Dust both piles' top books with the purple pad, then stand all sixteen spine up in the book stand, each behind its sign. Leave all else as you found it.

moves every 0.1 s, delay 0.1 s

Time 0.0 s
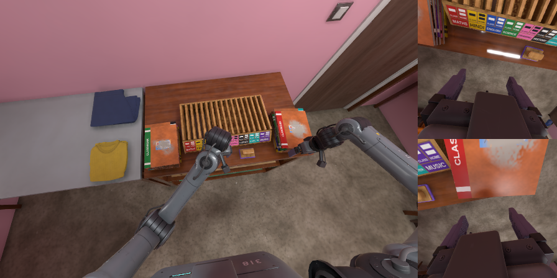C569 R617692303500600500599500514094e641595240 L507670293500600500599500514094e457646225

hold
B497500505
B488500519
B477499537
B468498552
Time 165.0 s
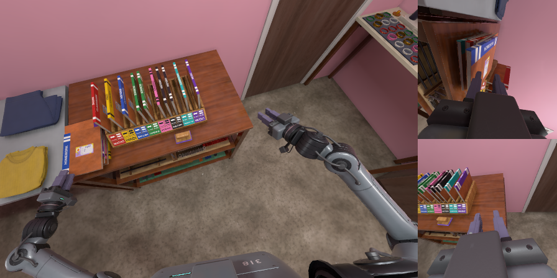C569 R554635330456543579587500549028e634616217 L342671273486529595496404528027e420648181

L495520481515501502500
L497523494518500503500
L496519506517499503500
L495511517510500501500
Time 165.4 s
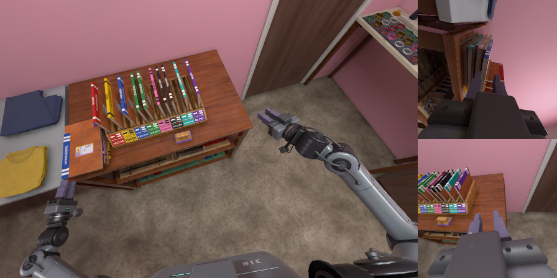C569 R554635330456543579587500549028e634616217 L340680267486506599499400506027e417646179

L493503522503500500500
L493500519
L497501513
L499501506
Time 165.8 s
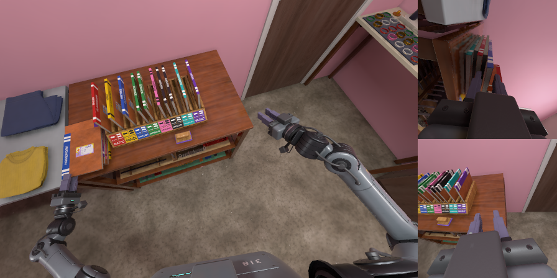C569 R554635330456543579587500549028e634616217 L337681275486500599500400500027e410645186

hold
L500500500
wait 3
L500501500
hold
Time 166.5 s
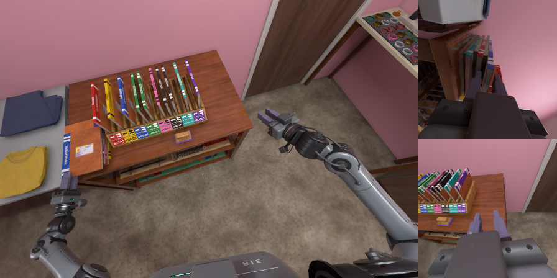C569 R554635330456543579587500549028e634616217 L337681276486500599500400500027e409645187

hold
hold
L500500500500500500472
hold
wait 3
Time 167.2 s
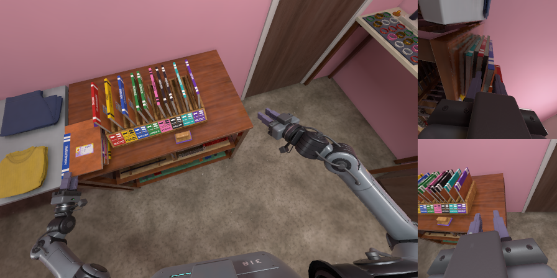C569 R554635330456543579587500549028e634616217 L337682276486500599500400500024e409645187

hold
hold
hold
L500495500
L500485500500500501500
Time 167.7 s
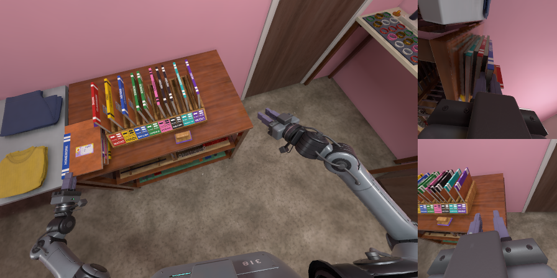C569 R554635330456543579587500549028e634616217 L337681276486500599500400500011e409645187

L500469504501499503500
L499454509503497505500
L499445513504495507500
L499443515505495508500
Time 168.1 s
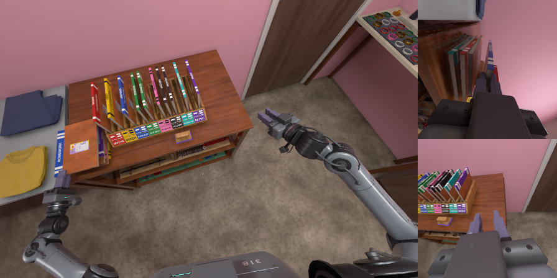C569 R554635330456543579587500549028e634616217 L337673277484502599503400502011e416647186

L502444516504496510500
L506446519502496511500
L513451524500497513500e515504517
L520456528498499514500
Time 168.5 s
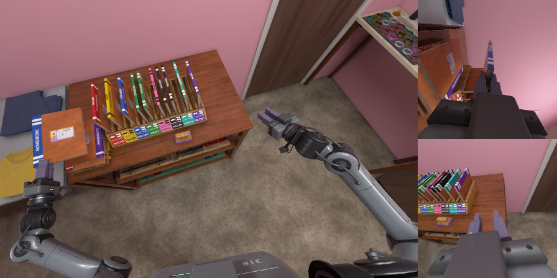C569 R554635330456543579587500549028e634616217 L338646284476497597518402501011e424650191

L525461531496500515500
L528465532495500516500
L532469533495501516500
L534472534494502517500
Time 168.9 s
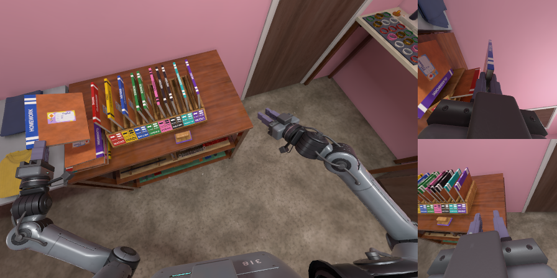C569 R554635330456543579587500549028e634616217 L349629298475500597540409510011e429651197

L534475535493502517500
L535478535492502516500
L536479535492502516500
L536481534492502516500e507499522
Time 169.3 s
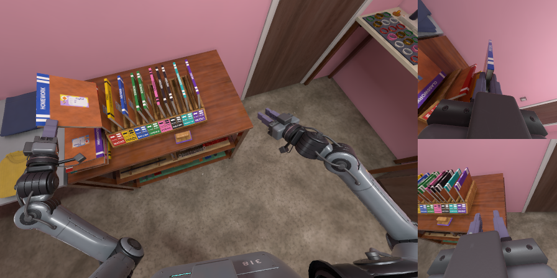C569 R554635330456543579587500549028e634616217 L364618313476507597562424521011e431651204

L536481534492503515500
L536482534492503515500
L535482534492503516500
L536483534492502516500
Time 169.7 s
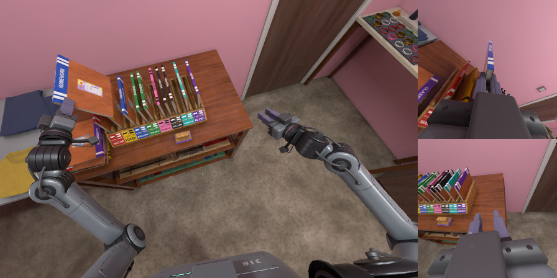C569 R554635330456543579587500549028e634616217 L378611326476516596577443529011e432650214

L535485534492502516500
L534490533492503515500
L531501532492503515500
L528515531491503515500
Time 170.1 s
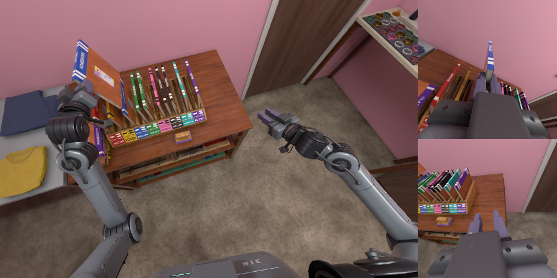C569 R554635330456543579587500549028e634616217 L395605343473526593590471534011e428646223

L522531526492503514500
L513543519494503511500
L506547512495502507500
L503540507497501504500
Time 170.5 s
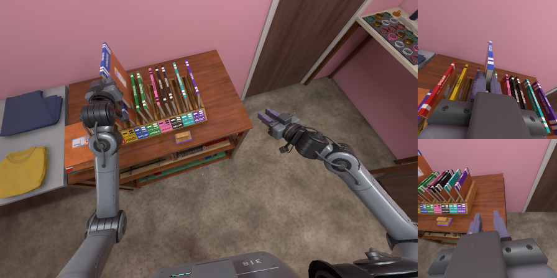C569 R554635330456543579587500549028e634616217 L405617354471532590594495532011e417643225

L500525504499501503500
L500510501
L499501500
hold
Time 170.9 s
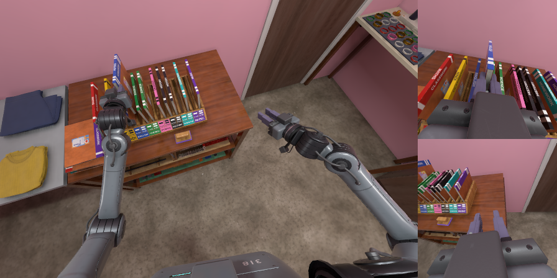C569 R554635330456543579587500549028e634616217 L405630356471535589595500531011e417643224

hold
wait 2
L500498501
hold
L500498501
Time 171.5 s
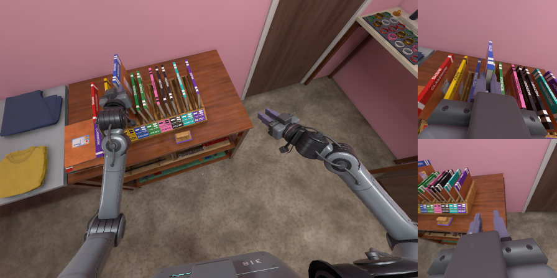C569 R554635330456543579587500549028e634616217 L405630356471535589595500531011e417643224

hold
L500499500502500501500
L500500500
L500507499502500501500
L501515496504500501500
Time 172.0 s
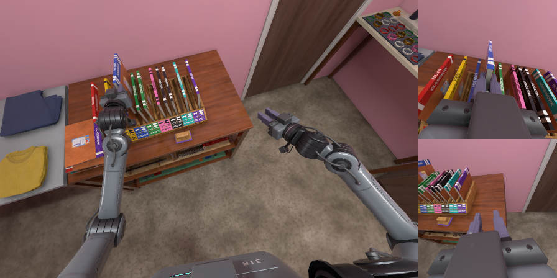C569 R554635330456543579587500549028e634616217 L405630357471534589595500531011e417643223

L504522487509500502500
L507525479513500504500
L508528475515500505500
L507527476514500505500e503506467
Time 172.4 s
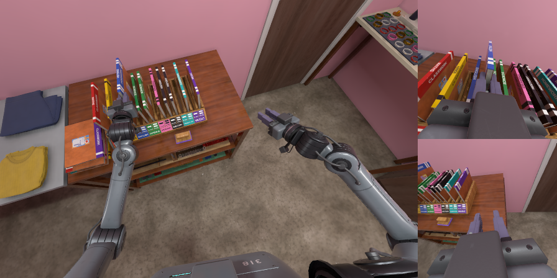C569 R554635330456543579587500549028e634616217 L406637353470525592595500531011e418647213

L507518477509500503500e502503473
L507509479e502502479
L503513490500500500500e502501490
L500521502498500499500
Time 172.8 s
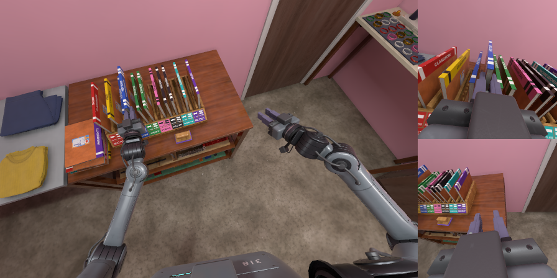C569 R554635330456543579587500549028e634616217 L410647342469508595595500531011e419649201

L498528508495500498500
L497528510495500499500
L498517507
L499503503501500500500
